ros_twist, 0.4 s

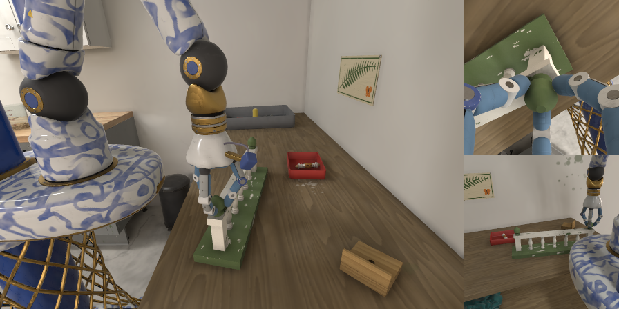R 385 -88 132, 0 0 -100, -96 -29 0, 24, tips 0 -21 145, 17 10 145, -17 10 146. Base. Camera 448 -472 391, -6 92 -38, 100 4 -6

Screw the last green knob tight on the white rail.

twist: {linear: {x: -0.001, y: 0.000, z: 0.000}, angular: {x: -0.02, y: 0.01, z: -0.13}}
gripper: {position: 0.010}
thumb: {thumb_x: 0.000, thumb_y: 0.000, thumb_z: 0.000}
index: {index_x: 0.000, index_y: 0.000, index_z: 0.000}
middle: {middle_x: 0.000, middle_y: 0.000, middle_z: 0.000}
cmd_vel: {linear: {x: 0.000, y: 0.000}, angular: {z: 0.000}}
